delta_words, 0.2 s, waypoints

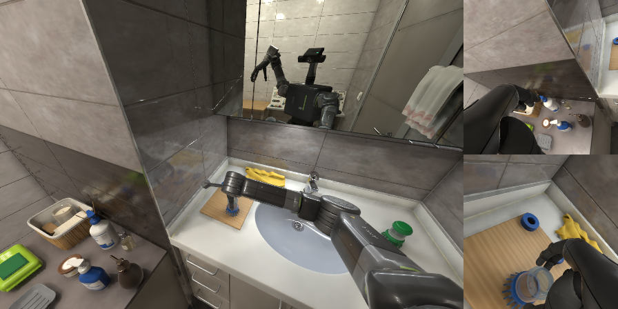R 7 540 485, 1 100 -1, 12 0 99, 57, tips 14 11 124, 24 83 125, 6 82 125, -10 40 60, -22 40 54. L -321 136 99, 0 100 0, 32 0 -95, 96, tips 15 12 123, 21 -106 124, 4 -106 125, -13 -107 122, -28 -104 102. Base. Head -18 31. Camera 615, 0 52 85, 100 0 0

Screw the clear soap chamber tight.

R right 1 ccw 25 open 2t500499500i500501500m500501500r500500502l500500502 L right 0 B500500500 E501500
